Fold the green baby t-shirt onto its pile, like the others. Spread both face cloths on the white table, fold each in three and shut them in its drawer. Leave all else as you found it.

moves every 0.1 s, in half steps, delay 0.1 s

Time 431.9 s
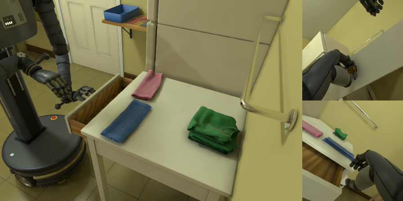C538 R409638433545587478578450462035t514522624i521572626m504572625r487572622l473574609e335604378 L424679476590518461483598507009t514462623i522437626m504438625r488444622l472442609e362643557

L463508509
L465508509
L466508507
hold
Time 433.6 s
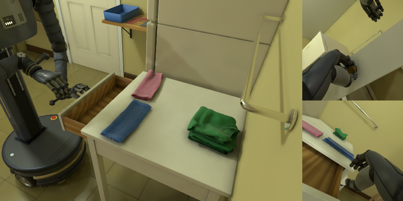C538 R409638433545587478578450462035t514522624i521572626m504572625r487572622l473574609e335604378 L416679481588523459479597509009t515462623i522438626m504438625r488444622l472442609e358643565

L469502508
L469502510502504504500
L467502511t504470484
L469502510502504502500
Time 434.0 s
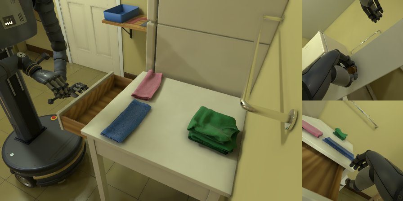C538 R409638433545587479578450462035t514522624i521572626m504572625r487572622l473574609e335604378 L414679482588525459477597510009t515463623i522438626m504438625r488444622l472442609e356642567

L469502510502504504500
L469500510
L469500510
L469502510502504502500
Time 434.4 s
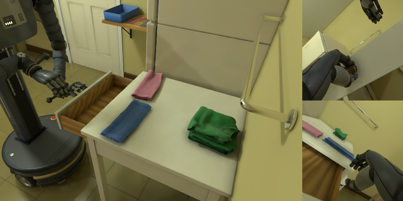C538 R409638433545587479578450462035t514522624i521572626m504572625r487572622l473574609e335604378 L412679483587526458476596511009t515463623i522439625m504439625r488444622l472442609e355642569

L469502510504504504500
L469500510
L469500510
L469500510500502502500
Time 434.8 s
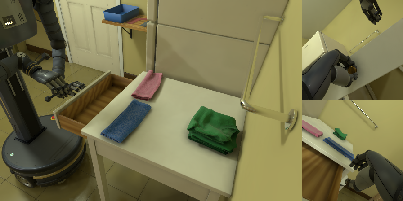C538 R409638433545587479578450462035t514522624i521572626m504572625r487572622l473574609e335604378 L409679484587528458475596513009t515463623i522439625m504439625r488444622l472442609e354641571

L469500510502502504500
L469500512
L469500512
L471500512500502504500
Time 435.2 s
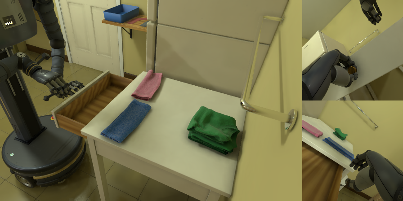C538 R409638433545587479578450462035t514522624i521572626m504572625r487572622l473574609e335604378 L407679485586529459474596513009t515463623i522439625m504439625r488444622l472442609e353641573

L471500510
L471500512502504504500
L469500512t503469483i498518493
L469500512
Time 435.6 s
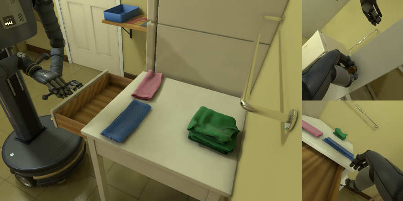C538 R409638433545587479578450462035t514522624i521572626m504572625r487572622l473574609e335604378 L405679486585531458472595514009t515463623i522439625m504439625r488444622l472442609e352640575

L469500512502502502500
L471500512502502504500
L471500512
L469500512
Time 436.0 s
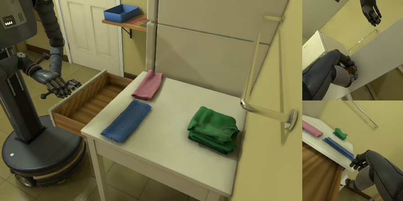C538 R409638433545587479578450462035t514522624i521572626m504572625r487572622l473574609e335604378 L403679487585532459471595515009t515463623i521439625m504439625r488444622l472442609e351640576

L469500512502502504500
L469498512
L471498512
L471500512500504504500t502468483m501508497
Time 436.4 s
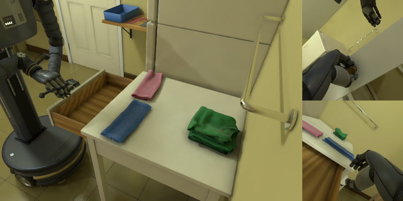C538 R409638433545587479578450462035t514522624i521572626m504572625r487572622l473574609e335604378 L400679488585533459470594515009t515464623i521439625m504439625r488444622l472442609e349639577

L471498512
L469498512502502504500t504469484i499520492m501509496
L469498512502502504500
L469498512
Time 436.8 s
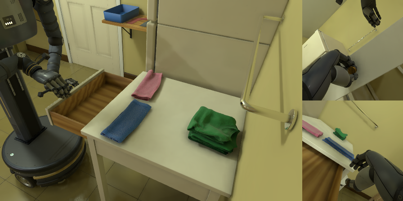C538 R409638433545587479578450462035t514522624i521572626m504572625r487572622l473574609e335604378 L398679489584535459469594516008t515463623i523441625m504439625r488444622l472442609e348639579

L469498512
L469498512502502504500
L471498510
L469498510
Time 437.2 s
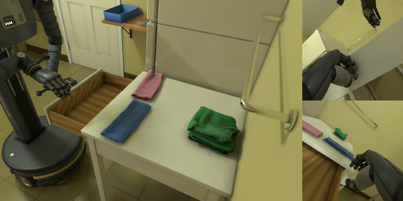C538 R409638433545587479578450462035t514522624i521572626m504572625r487572622l473574609e335604378 L396679490583537459467593516008t516464623i524442625m504440624r488444622l472442609e347638580

L469498512502504502500
L471498510
hold
hold
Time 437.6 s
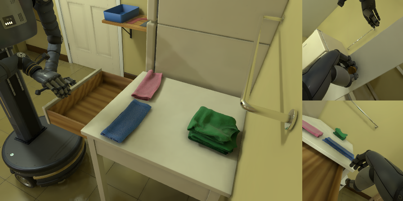C538 R409638433545587479578450462035t514522624i521572626m504572625r487572622l473574609e335604378 L394679491583538459466593517008t516464623i524442625m504440624r488444622l472442609e346637582

hold
L498498500500500500500
hold
L494498502
Li496515494m500506498
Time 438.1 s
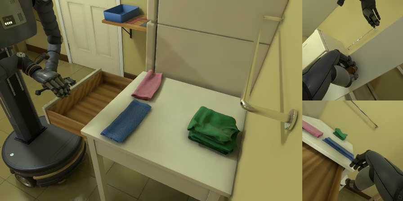C538 R409638433545586478578450462035t514522624i521572626m504572625r487572622l473574609e335604378 L395679491583538459466593517006t516463623i524443624m504441623r488444622l472442609e346638581

L500500500500500500500
hold
hold
hold
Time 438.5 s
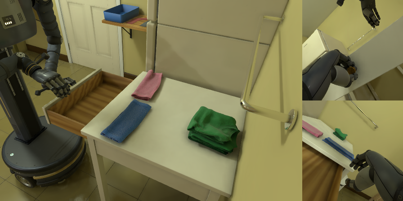C538 R409638433545586478578450462035t514522624i521572626m504572625r487572622l473574609e335604378 L395679491583538460466593517006t515463623i521443624m503441624r488444622l472442609e346638581

hold
L494498506t503476489i499513495m501504499
L483498509500502502500t503480492i499510497m501503500
L479498510500504502500t501490496i500506498m501502499
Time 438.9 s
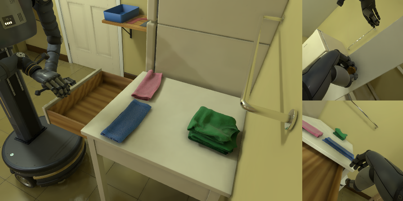C538 R409638433545587479578450462035t514522624i521572626m504572625r487572622l473574609e335604378 L394679491583538460466593517007t515464623i521442625m503441624r488444622l472442609e346638581

L479498510t500499500i500501500m500501499
Lt500501500i499500500m500500499r500498500l500498500
Lt499502500i499500499m500500499l500497500
Lr500498500
